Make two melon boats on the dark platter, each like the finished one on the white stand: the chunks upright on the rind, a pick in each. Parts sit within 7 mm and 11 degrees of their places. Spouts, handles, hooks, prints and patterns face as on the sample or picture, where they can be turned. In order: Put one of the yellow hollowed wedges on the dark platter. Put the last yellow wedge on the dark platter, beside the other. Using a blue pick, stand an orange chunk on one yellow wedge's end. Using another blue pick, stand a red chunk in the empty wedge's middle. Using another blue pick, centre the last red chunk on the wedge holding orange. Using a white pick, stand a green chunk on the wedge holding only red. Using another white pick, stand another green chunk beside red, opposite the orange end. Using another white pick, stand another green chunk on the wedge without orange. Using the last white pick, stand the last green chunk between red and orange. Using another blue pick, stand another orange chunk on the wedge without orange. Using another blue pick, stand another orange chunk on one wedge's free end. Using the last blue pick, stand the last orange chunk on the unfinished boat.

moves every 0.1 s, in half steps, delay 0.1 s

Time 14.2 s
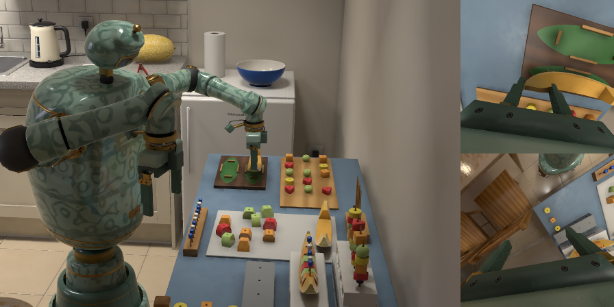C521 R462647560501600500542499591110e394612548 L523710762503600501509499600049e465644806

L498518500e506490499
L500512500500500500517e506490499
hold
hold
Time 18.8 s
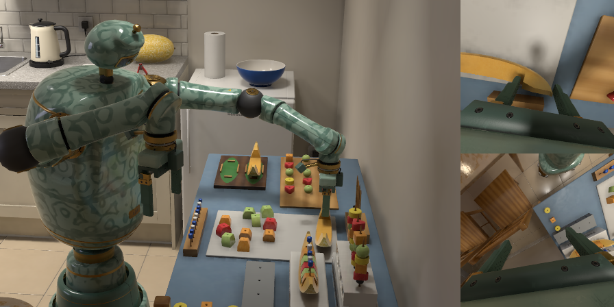C521 R463647560501600500542499591110e394612548 L574716689500600500517500599061e517643730

hold
hold
L498500500500500500494
hold
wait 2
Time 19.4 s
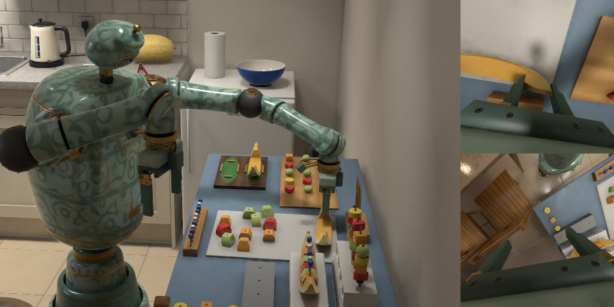C521 R463647560501600500542499591110e394612548 L574716689500600500517500599050e517643730

hold
L500486502500500500506e500486502
L498472504
L490454517
L478444536
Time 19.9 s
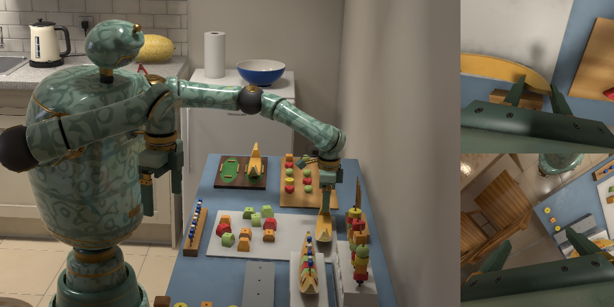C521 R463647560501600500542499591110e394611548 L573711691501600501517499599049e517639734

L465446560
L454454579
L449462591
L447470592
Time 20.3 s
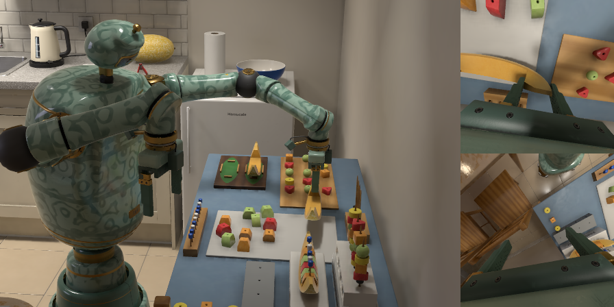C521 R463647560501600500542499591110e394611548 L564701706501600500517499599049e513631756

L447476594500498502500e456482602
L446480596
L445484594500498502500
L445488594
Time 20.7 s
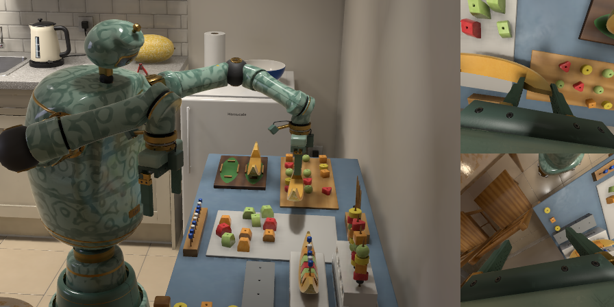C521 R463647560501600500542499591110e394611548 L554697724501600500516500599049e506629773

L446490596500498500500
L446490596500496500500
L446490596
L444494596
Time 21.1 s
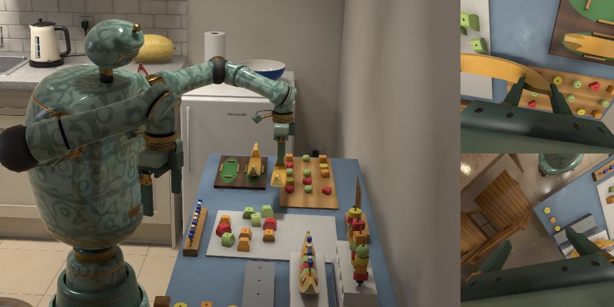C521 R463647560501600500542499591110e394611548 L543695745501600500514500599049e490632791

L444496596500498500500
L446496596
L446498598500498502500e409538538
L446498596500496502500e412542530
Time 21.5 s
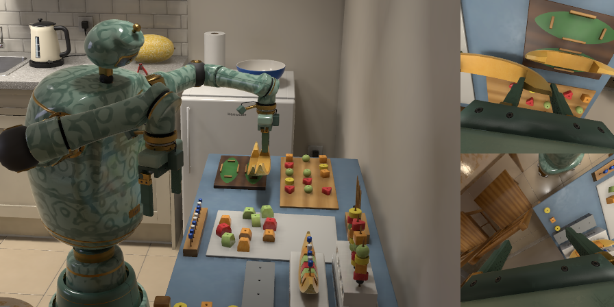C521 R463647560501600500542499591110e394611548 L529694769501600500513500599049e466641806

L449502595
L448504597502498500500
L446508596
L446512598500498500500e419532505
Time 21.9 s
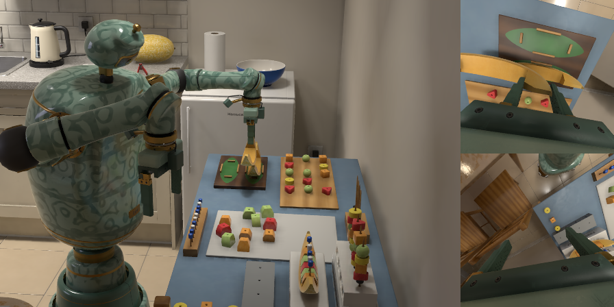C521 R463647560501600500542499591110e394611548 L519695786500600500512500599049e452646809

L446518596500498500500e430538498
L451526591e438532495
L459534576502498500500e451530492
L469540555e467532490
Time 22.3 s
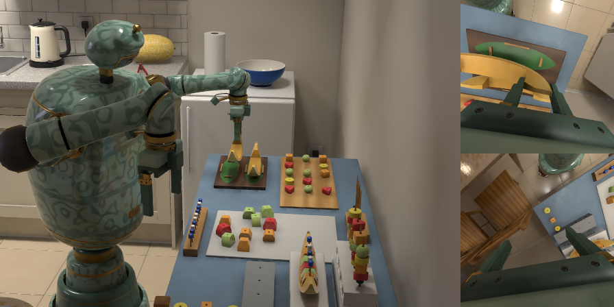C521 R463647560501600500542499591110e394612548 L508700806500600500511500599049e437653809

L482538534e481532490
L492530515e491522493
L497516506e494508497
hold
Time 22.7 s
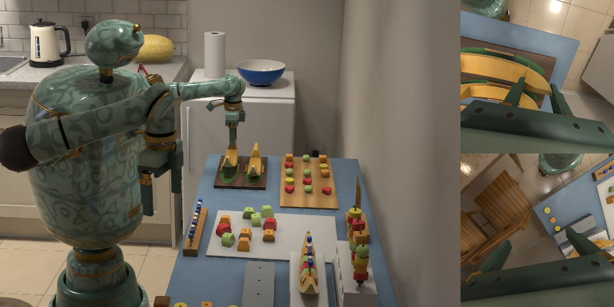C521 R463647560501600500542499591110e394612548 L504708813500600501510499599049e432660807

hold
hold
L498508498496498500500
L496518496494496499500
L498524496
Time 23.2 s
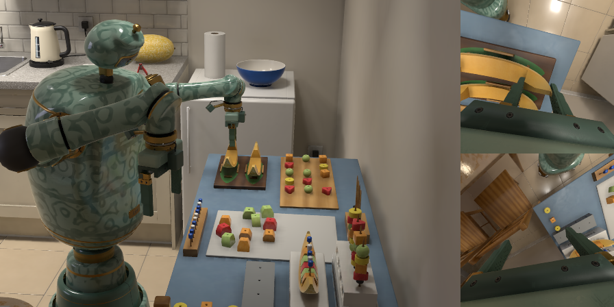C521 R463647560501600500542499591110e394611548 L504709812500600500510500600049e432660807

L500526498498500500500
L500522500
L498512500500500500518e500512496
L498504500
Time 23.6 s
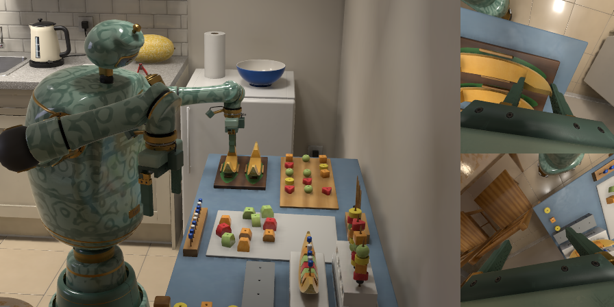C521 R463647560501600500542499591110e394611548 L504714812500600498509502600049e431662806

L500502500
hold
hold
hold
L498482500
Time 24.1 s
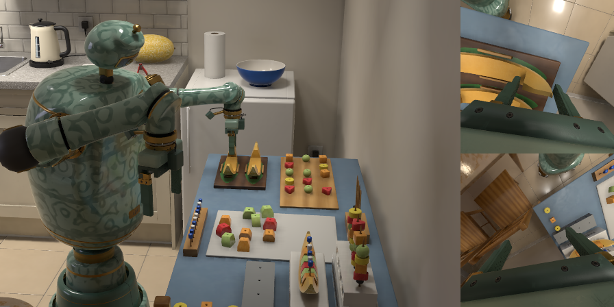C521 R463647560501600500542499591110e394612548 L504715812500600498508502600067e432663805

L498464500
L500448498e503474508
L501438490500502502460e507472509
L504436466500504502460
